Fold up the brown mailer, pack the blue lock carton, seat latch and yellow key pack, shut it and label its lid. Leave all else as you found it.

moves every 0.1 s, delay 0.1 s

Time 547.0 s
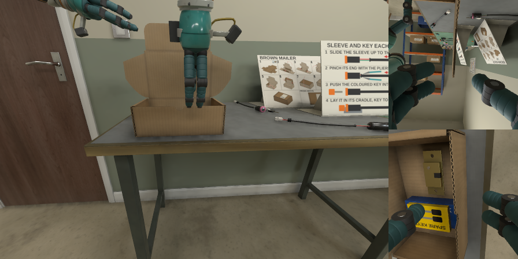C520 R500504335498595531506531405061t500461645i512539647m488539646e574460309 L454458371594534505495502600038t500528645i512473647m488473647e405450295 E496520

R500525503t500505500i500495500m500495500 L510503500t500495500i500506500m500505500
R500516501t500504500i500495500m500496500 L510503500t500495500i500506500m500505500
R500505501t500504500i500495500m500495500 L509503500t500495500i500506500m500505500
Rt500504500i500495500m500496500 L509504500t500495500i500506500m500505500
R500500500500499500500t500504500i500495500m500496500 L508503501t500495500i500506500m500505500
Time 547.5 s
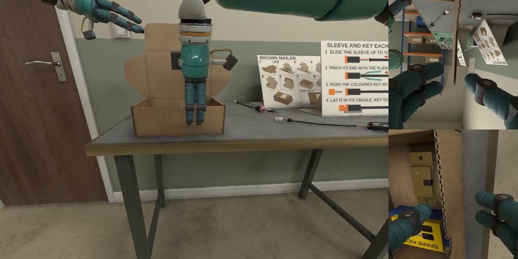C520 R500515336498595531506531405045t500468645i512530647m488531646e574466309 L460460371594534506494501600020t500519645i512483647m488482647e403451294 E496520

Rt500504500i500495500m500496500 L508503501t500495500i500506500m500505500
Rt500504500i500495500m500496500 L509503501t500495500i500506500m500505500
Rt500504500i500495500m500496500 L509503500t500495500i500506500m500505500
Rt500504500i500495500m500496500 L508503500t500495500i500506500m500505500
Rt500504500i500495500m500496500 L508503501t500495500i500505499m500505500
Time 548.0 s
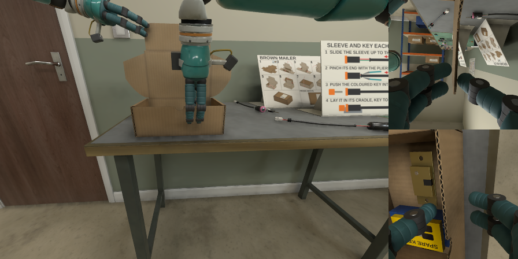C520 R500515336498595531507531405034t500474645i512524647m488526646e575466309 L464461371594534506494501600006t500513645i512491647m488488647e403452294 E496520

Rt500504500i500495500m500496500 L508503501t500497500i500502499m500505500
Rt500504500i500495500m500496500 L506502500t500499500i500502499m500501500
Rt500504500i500495500m500496500 Lt500489494i500510495m500507496
Rt500504500i500495500m500496500 Lt500479488i500518491m500515492
Rt500504501i500495500m500496501 Lt500472482i500523487m500521488
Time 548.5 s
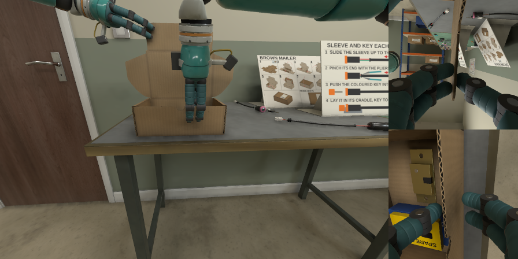C520 R500515336498595531507531405020t500481645i512516647m488519646e575466309 L467462371594534506494501600000t500509645i512494646m488493646e404453294 E496520

Rt500504501i500495500m500496501 Lt500473483i500523488m500520489
Rt500505500i500495500m500495500 Lt500474484
Rt500506500i500495500m500494500 Lm500519490
Rt500506500i500495500m500494500
Rt500505500i500494500m500495500
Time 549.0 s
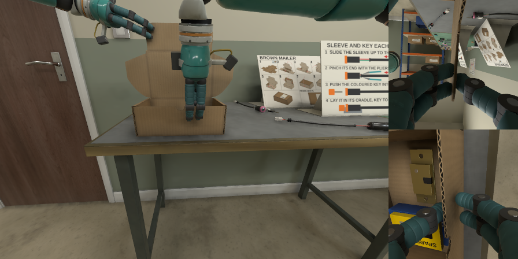C520 R500515336498595531507531405008t500487646i512510647m488514647e575466309 L467462371594534506494501600000t500508645i512495646m488494646e404453294 E496520

Rt500500499m500494500
Ri500499499m500494499
Rt500508497i500494497m500496498
Rt500520491i500487493m500490494 L500500500503500500500
Rt500529484i500479489m500483490 L500501496515500501500
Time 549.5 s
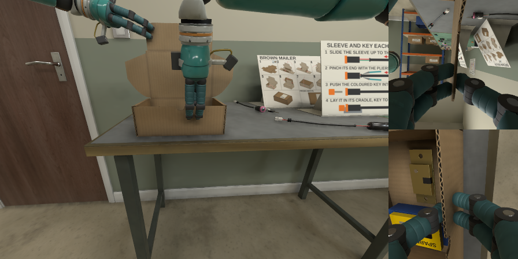C520 R500515336498595531507531405001t500488646i512507647m488506647e575466309 L467462371594534506494501600000t500508645i512495646m488494646e404453294 E496520

Rt500529482i500477487m500481489 L500502491528500502500
Rt500528483 L500503488536500503500e461506474
L500504488538500503500
L500507488539500503500i500525487m500516492
L500509487540500503500
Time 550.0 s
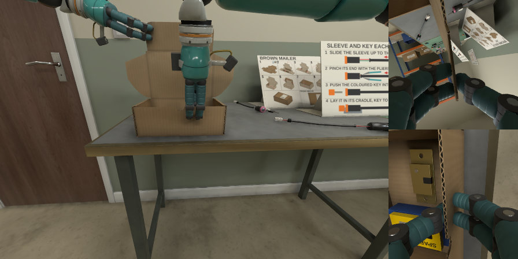C520 R500515336498595531507531405000t500491645i512506646m488506645e575466309 L468463367593530522494454588000t500509645i512493647m488496645e388456284 E496520

L501512487540501504500t500473483i500526486m500513492
L501514489540501504500
L501516490540500503500
L501517491541500503500
L501518494540501503500
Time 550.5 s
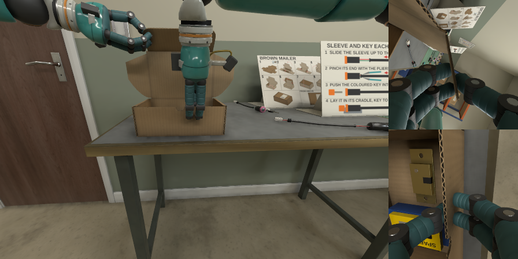C520 R500515336498595530507531405000t500491645i512506646m488505645e574466309 L468468361592512538498406535000t500509645i512492647m488496645e378471273 E496520

L501520497540501503500
L501521500540501503500e519557495
L501521501540501503500
L501521504540501503500
L500520506539500503500
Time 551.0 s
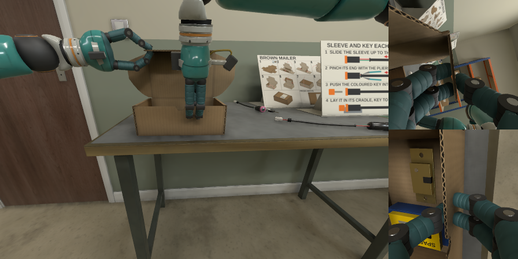C520 R500515336498595530507531405000t500491645i512506646m488505645e575466309 L468477359592487537502407462000t500508645i512493647m488496645e385499270 E496520

L501514504527500502500
L501506502
Ri500476487m500482491
hold
Lt500477487i500522489m500514494
Lt500490495i500509496m500506497
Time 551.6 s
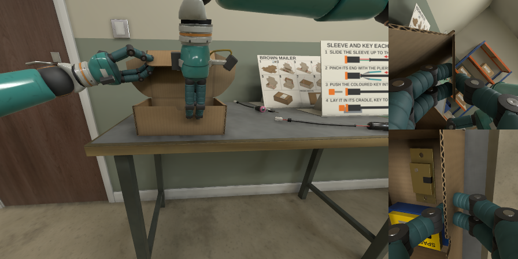C520 R500515336498595531507531405000t500491645i512506646m488505645e574466309 L468483361592476530504428430000t500508645i512494647m488495645e396510272 E496520

Lt500501500i500499500m500499500
Lt500502500i500498500m500498500
Lt500502500i500497500m500497500
Lt500502500i500496500m500496500
Lt500509500i500488500m500489501
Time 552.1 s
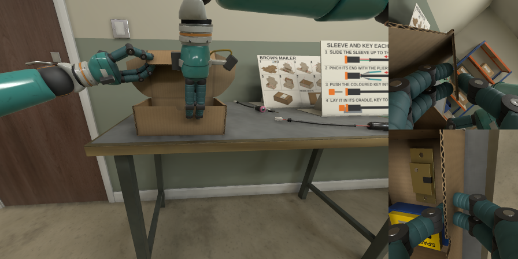C520 R500515336498595530507531405000t500491645i512506646m488505645e575466309 L468483361592476530504428430004t500513645i512491647m488492645e396510272 E496520

Lt500518499i500482500m500482501
Lt500519499i500485500
Lt500514498
Lt500508499
Lt500506499i500499500m500499500
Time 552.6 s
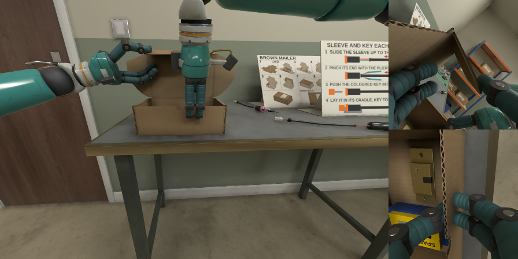C520 R500515336498595530507531405000t500491645i512506646m488505645e574466309 L468483361592476530504428430044t500536645i512475647m488475646e396510272 E496520

Lt500492500i500506499m500506499
Lt500479497i500513497m500514497
Lt500468492i500520493m500520493
Lt500496501i500493501m500493501
hold
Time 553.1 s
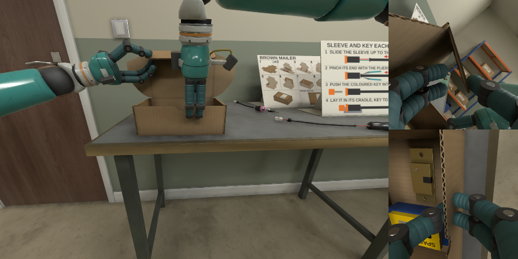C520 R500515336498595531507531405000t500491645i512506646m488505645e574466309 L468483361592476530504428430012t500518642i512489642m488489642e396510272 E496520

Lt500512504
Lt500507502
hold
hold
Lt500499500
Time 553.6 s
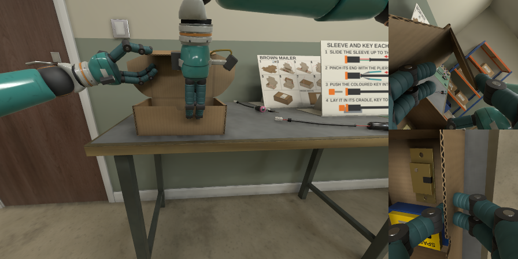C520 R500515336498595530507531405000t500491645i512506646m488505645e575466309 L468483361592476530504428430042t500532647i512474647m488473646e396510272 E496520

L500500499t500498500
Rm500483492 L499496496489500499500t500497499
L496491492476500498500t500496499
L489488488470500498500t500496499
L481489486469499498500t500496499e461464483
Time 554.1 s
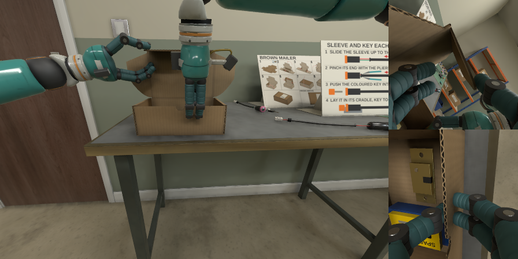C520 R500515336498595530507531405000t500491645i512506646m488505646e574466309 L467480358592482535503414448040t500531646i512473647m488473646e390507269 E496520

L476490486469499497500t500496499e462459482
L475490486470500497500t500498500e468459483
L483493491480500498500t500500501
L493496496492500499500t500501500
hold
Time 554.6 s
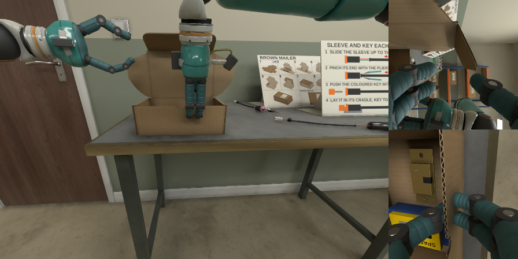C520 R500515336498595530507531405000t500491645i512506646m488505646e575466309 L457476352591498540500400493037t500527646i512473647m488473646e373488261 E496520

hold
Rt500524486i500479489m500485492 L496497503504504505500
Rt500511495i500491496m500494497 L491494505508507509500
Rt500499500i500501500m500501500 L489493506510508510500
Rt500498500i500502500m500502500 L490494506509508510500
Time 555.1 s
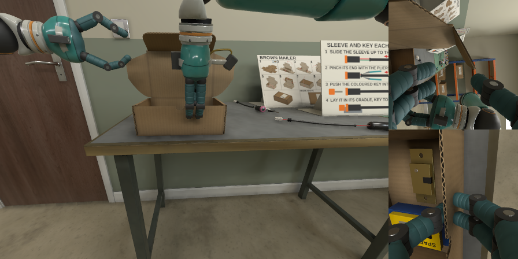C520 R500515336498595530507531405000t500491645i512507647m488506646e575466309 L454475353594502534508401486038t500528645i512473647m488473646e374485263 E496520

Rt500497500i500503500m500503500 L490493506509508510500
R500498500t500497500i500503500m500504500 L490493506510508510500
R500488500t500490499i500511499m500511500 L490493506510508511500
R501475500t500484500i500517500m500518501 L491493505509508510500
R504462501501494500500t500487500i500515500 L491492505509508510500
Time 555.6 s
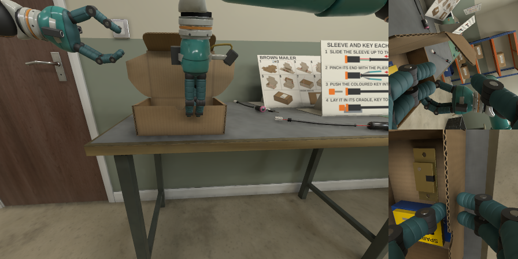C520 R500509336498595531507531405021t500479645i512517646m488517646e574463309 L448471357597517520523410464038t500528645i512473647m488473646e379478273 E496520

R508457503501487499500 L490493505509508510500
R515465505502476499500m500504500 L491493505510508511500
R521476508503467498500 L492494506510508511500
R524483510503463498500 L493494506509508510500
R524484511503462498500 L493495505509508510500
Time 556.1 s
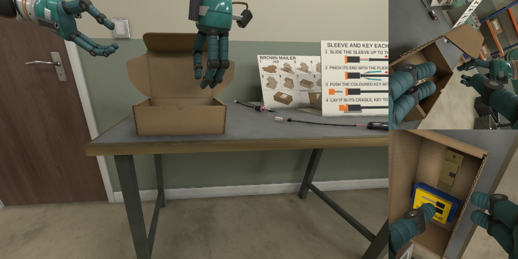C520 R508492339485594531550534420038t500472646i512527647m488527647e587455305 L443468359594532510532423444038t500528645i512473647m488473646e385470282 E496520

R524485510504461498500 L494497505509508511500
R524484510504461499500 L496498505509507511500
R524485511504462499500 L498499504510508510500
R523485511504462498500 L499500504509508510500
R523485511504461497500 L499501505509508511500
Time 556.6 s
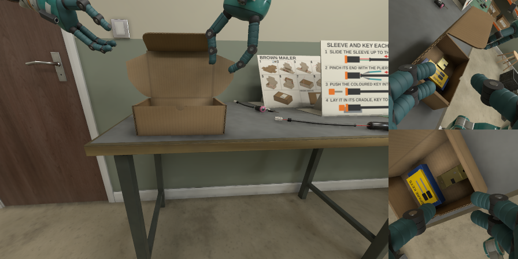C520 R519485344471593522588535468038t500472646i512527647m488527647e598455299 L441467361588546504535440428038t500528645i512473647m488473646e391463287 E496520

R523484511504461498500 L501502505509508511500
R523485511504462498500 L502502504509508511500
R521486512505462498500 L503503504509508511500
R518487515508462499500 L503504504510507511500
R515489518510463500500 L503505503509507511500
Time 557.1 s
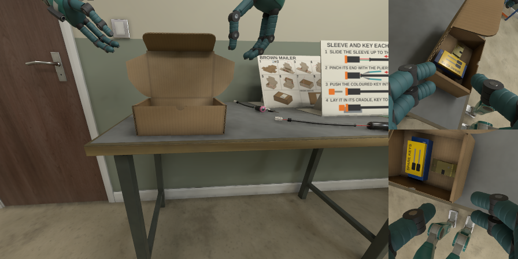C520 R531477350464593505587532537038t500472646i512527647m488527647e600454298 L442469364578563501533460414038t500528645i512473647m488473646e398456292 E496520

R513490521512464501500 L504504503509508511500
R510492524515464502500 L505505504509508511500
R507494527517465504500 L505505504509508510500
R505496528517466505500 L504505503509508510500
R504496529518466506500 L505505503509508511500
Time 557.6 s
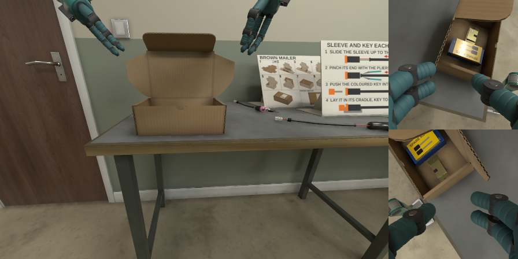C520 R537472364456590502536515592038t500472646i512527647m488527647e591453303 L444472366563577504524484404038t500528645i512473647m488473646e402453293 E496520

R502498528518468505500 L505505503509508511500
R492506524513477504500 L505505504509508511500
R483513517508487502500 L504505503508507510500
R486512509504494500500 L503503502505504506500
R495504503
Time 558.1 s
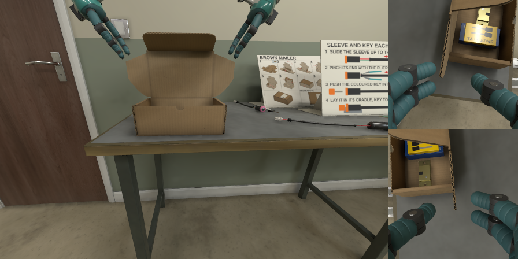C520 R533475374450587502500498600038t500472646i512527647m488527647e581452307 L446475367549587509513502401038t500528645i512473647m488473646e403451294 E496520

hold
hold
R500508498501501501500t500504500i500496500m500495500 L505507505501503500500t500496500i500504500m500504500
R498515497501502501500t500505500i500495500 L509513510501506500500i500505500
R496518498t500505500i500495500m500494500 L512517508t500495500i500505500m500504500
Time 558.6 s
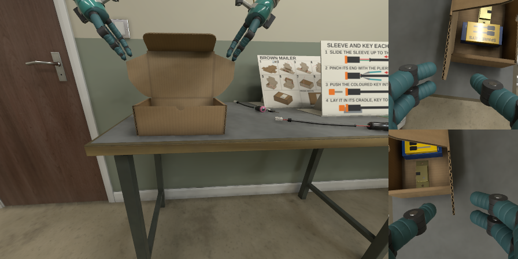C520 R533477374450586504501496600034t500474646i512525647m488525647e582454307 L448477369550586508510503401034t500526645i512475647m488475646e404451294 E496520

R493516500t500505500i500495500m500494500 L511516504t500496500i500505500m500504500
R490516500t500505500i500495500m500494500 L509518501t500496500i500505500m500504500
R490515500t500505500i500495500m500494500 L508516501t500496500i500505500m500504500
R495510500500501500500t500505500i500495500m500494500 L506510501t500496500i500505500m500504500
Rt500505500i500495500m500494500 L503503500500499500500t500496500i500505500m500504500
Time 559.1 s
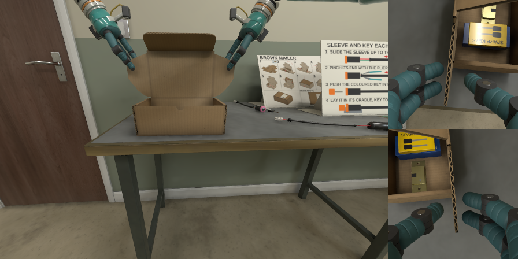C520 R529485374450586504502496600018t500482646i512518647m488516647e584460306 L453486371550586507508503400021t500520645i512482647m488480646e408456296 E496520

R500500499500502500500t500505500i500495500m500494500 L500500499500498500500t500496500i500505500m500504500
R499500499500502500500t500505500i500495500m500494500 L499500499500498500500t500496500i500505500m500504500
R500500500500502500500t500505500i500495500m500494500 L500500499500498500500t500496500i500505500m500504500
R500500500500502500500t500505500i500495500m500500499 L500500499500498500500t500496500i500505500m500504500
R500500499500502500500t500505500i500495500 L500500499500498500500t500496500i500505500m500504500
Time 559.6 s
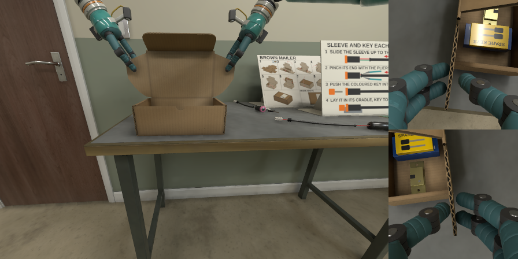C520 R528486374450586506505496600004t500489646i512511647m488509647e585461306 L453486370549587509511503401009t500514645i512489647m488486646e406457296 E496520

R500500499500502500500t500501500i500495500 L500500499500498500500t500496500i500501499m500504500
R500500499t500505498i500497498m500494498 L500500499500498500500t500496500i500500499m500504500
R500500498500503500500t500515492i500489494m500486495 L500500498501497499500t500496500m500505500
R500500493501512501500t500525485i500482490m500479491 L501501493502488499500t500496500m500500501
R499500487503521502500t500527483i500480489m500478489 L503501487503479499500t500491495i500508497m500508496
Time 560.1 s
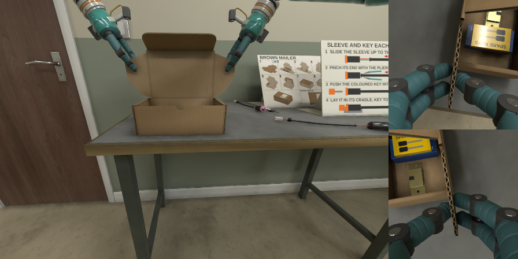C520 R528486373450586509511496599000t500492645i512506646m488509646e587461305 L453486370549586513518504402001t500509646i512491646m488490647e404457295 E496520

R497500482504526502500 L505501483504474499500t500482489i500516493m500516491
R494500482502530503500m500478489e529500484 L507501483503470498500t500475483i500522489m500524486
R491501484501534504500t500525484 L510501485502467496500t500476485i500519490
R489501486500535504500 L513501487501466496500i500519490m500524488
R487501488499534504500 L515501489500466496500
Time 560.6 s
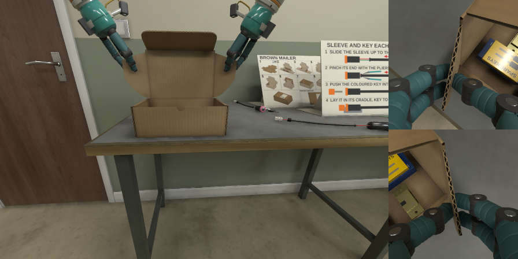C520 R527486365461583539562492578000t500494644i512506646m488509646e602463297 L456487362537583541566508425000t500505644i512493645m488490646e388459284 E496520

R485502490500534504500 L516501491500465496500i500520490
R484502491500534504500 L517502493501465496500
R483503492501535504500 L518503494502465496500e519496515
R482504493503535504500 L519504495504466496500e526497519
R483505493506534505500 L519505494506466495500e527502519
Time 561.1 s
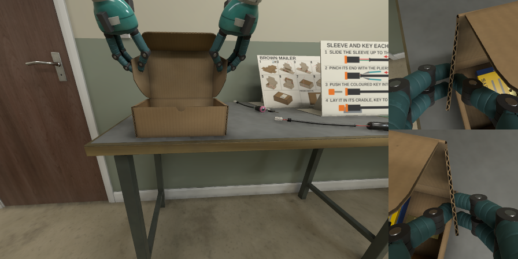C520 R520487360487581558597498525000t500494644i512507646m488508646e596461301 L462487358509581559598503481000t500506644i512492646m488491646e392456287 E496520

R485508491510529505500 L516508492510471495500e525506516
R490513488516519504500 L511512489516481497500
R497517486521508502500 L505517486521493500500
R502519485523498500500 L501520484523503503500
R503517488519493498500 L498518487519507504500t500477486i500521489m500521489
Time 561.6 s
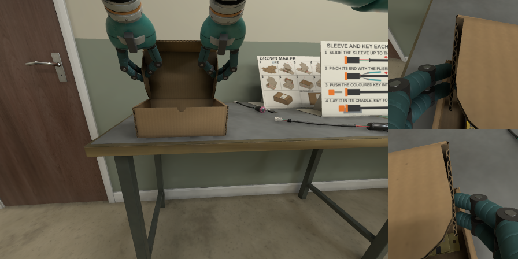C520 R516492354504561579599505491000t500494644i512507646m488508646e586466305 L467492352491561579599495515000t500506644i512492646m488492646e399461292 E496520

R502510494510495498500 L499511493510505503500
R500504499503498499500
hold
hold
L500500500500500500500
hold
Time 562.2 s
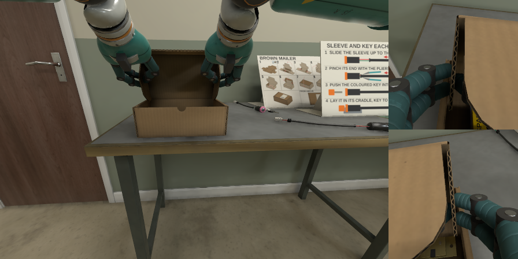C520 R517495352500550587600504497000t500494644i512507646m488508646e591470303 L466495349494549587599496509000t500506644i512493646m488492646e395465290 E496520

hold
hold
L500500500
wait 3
Lt500481489i500517491m500517492
Lt500493496i500507497m500507497
Lt500501500i500499500m500499500
Lt500502500i500498500m500498500
Lt500503500i500497500m500497500
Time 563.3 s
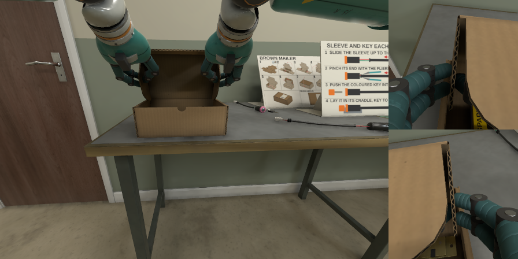C520 R517495352500550587600504497000t500494644i512507646m488508646e591470303 L466495348494549587599496509000t500508644i512491646m488490646e395465290 E496520

Lt500504500i500497500m500497500
Lt500512501i500488500m500489500
Lt500520501i500478500m500478500
Rt500524486i500479489m500478489 Lt500522501i500476500m500474499
Lt500516500i500485500m500485500
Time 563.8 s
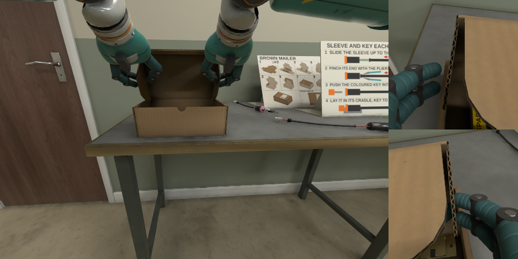C520 R517495352500550587600504497000t500494644i512507646m488508646e591470303 L466495348494549587599496509032t500524645i512475646m488474647e395465290 E496520

Li500494500m500495500
hold
hold
Lm500501500
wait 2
L500500499
L500498492501502501500
L500495483503503502500
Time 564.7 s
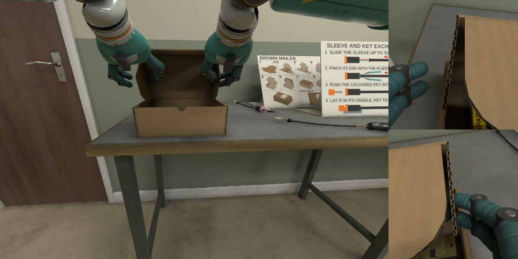C520 R517495352500550587600504497000t500493645i512507646m488507646e591470303 L466495348494549587599496509054t500536645i512465646m488465646e395465290 E496520

L490494481
L478494484499498499500
L468496491494491495500
L463496497490484490500
L468489501487478487500
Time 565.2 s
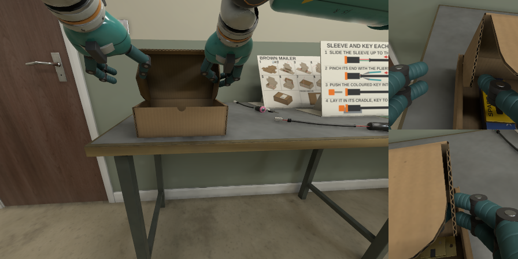C520 R517495352500550587600504498000t500493645i512507646m488507646e591470303 L458492340492550586599495512054t500536645i512465646m488465646e388463284 E496520

L475478502484473485500e506480504
Rt500525484i500481490m500478488 L492463501483473484500e517466512
L504452499484473484500e525453514
Re500500500 L514454501484473484500e532449513
L523464503483473483500e537452512
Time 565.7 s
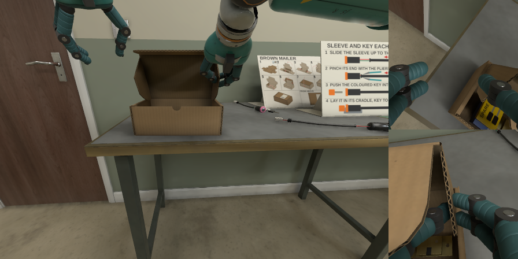C520 R516495352500550587600504498000t500493645i512505646m488508646e591470303 L448478340475576560578480559054t500536645i512465646m488465646e392448286 E496520

L534477508483473483500e545460514
L542489512483473484500e550471515
L545497514484473484500e552479514
L546500514484473483500e551482510
L540507513485474484500e543497510
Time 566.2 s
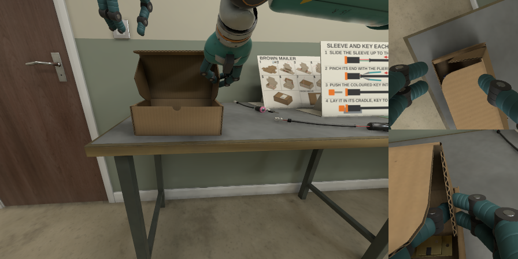C520 R516495352500550587600504498000t500493645i512505646m488507646e590470303 L467467343481596519533488594054t500536645i512465646m488465646e417429293 E496520

L535514513487476485500
L524522510491484490500
L514523507496492495500
L506515504
hold
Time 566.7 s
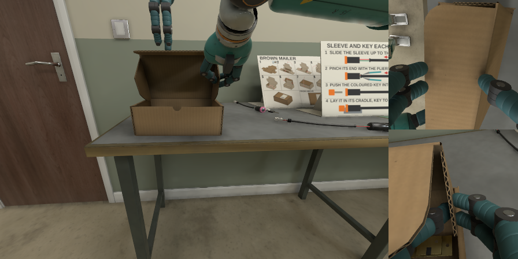C520 R516496352500550587600504498000t500493645i512505646m488508646e591470303 L484476348500600495497505600054t500536645i512465646m488465646e433433298 E496520

Lt500502501
hold
Rt500521488i500485492m500482491 L500503501t500503501
Rt500508496i500494497m500493497 L499505502497502500500
Rt500499500i500501500m500501500 L497507504495503500500t500504501
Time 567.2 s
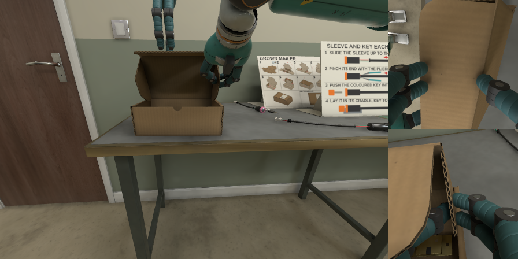C520 R517496352500550587600503498000t500493645i512506646m488508646e591470303 L484476348500600495497505600052t500534645i512465646m488465646e433433299 E496520

Rt500498500i500502500m500502500 L496509505494503500500
Rt500498500i500503500m500503500 L495511505494502501500t500506501
Rt500497500i500504500m500504500 L497507503496502501500t500502501
R500499499t500488500i500512500m500511500 Lt500501500
R498496490501500499500t500486500i500514501m500512501e496493502 Lt500495499i500503500m500503500
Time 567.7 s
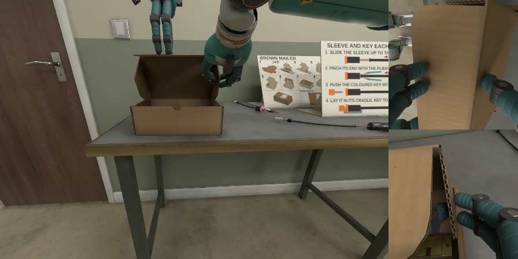C520 R517496352500550587600504497006t500488645i512510646m488512646e591470303 L483479350500599487501513599058t500539646i512465646m488465646e438436300 E496520

R497492480502500498500t500490500e493485504 Lt500492499i500504500m500504500
R506491479501502499500m500505500e501477502
R519492483499504501500m500502500e513478496 Lt500493499i500504499m500504499
R531495491495509505500e522486490 Lt500494499i500504499m500504499
R538497499490515509500 Lt500495499i500505499m500504499
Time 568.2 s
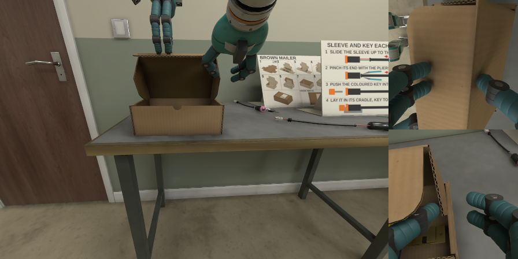C520 R521491343504550587600504493029t500476645i512522647m488523647e592462303 L483479350499599487501513599047t500533645i512469646m488469646e438436300 E496520

R536498503486518515500 L500501500i500503500m500503500
R529496504485517522500 Lt500498500
R520493503486514528500 Lt500499501i500501501m500500501
R514492503488510532500 Lt500500501
R510493503489508534500
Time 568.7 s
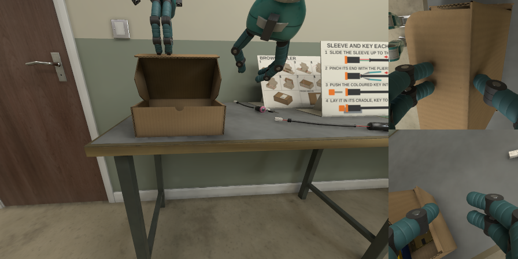C520 R537490344502571570585535462030t500476645i512522647m488523647e607460294 L483479350500599487501513599042t500531645i512471646m488472646e438436300 E496520

R509493503490507534500 Lt500501500i500499500m500499500
R509493503490507534500
R510493503490507534500
R510493503490507535500
R510493502490507534500 L500501500501500500500
